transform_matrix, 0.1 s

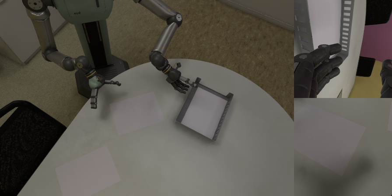R 556 -1 866, 69 37 -62, 54 -83 11, 126, tips 0 -102 125, 23 102 129, 0 102 129, -23 103 129. L 638 444 909, 68 58 -45, 33 31 89, 68, tips 0 78 144, 23 -12 147, 0 -8 147, -23 -11 147. Camera 1068 6 1934, -38 18 -91, 29 96 6
right matrix: 0.473 0.542 0.695 0.556 0.410 -0.834 0.371 -0.001 0.780 0.109 -0.616 0.866; gripper: 0.126; thumb: 0.000 -0.102 0.125; index: 0.023 0.102 0.129; middle: 0.000 0.102 0.129; ring: -0.023 0.103 0.129
left matrix: -0.659 0.327 0.677 0.638 0.752 0.305 0.584 0.444 -0.016 0.894 -0.447 0.909; gripper: 0.068; thumb: 0.000 0.078 0.144; index: 0.023 -0.012 0.147; middle: 0.000 -0.008 0.147; ring: -0.023 -0.011 0.147

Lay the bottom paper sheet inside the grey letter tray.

right matrix: 0.473 0.542 0.694 0.556 0.410 -0.833 0.371 -0.001 0.780 0.109 -0.617 0.866; thumb: 0.000 -0.103 0.125; ring: -0.023 0.102 0.129
left matrix: -0.661 0.339 0.670 0.617 0.751 0.313 0.582 0.423 -0.012 0.887 -0.461 0.931; index: 0.023 -0.011 0.146; middle: 0.000 -0.009 0.147; ring: -0.023 -0.011 0.146
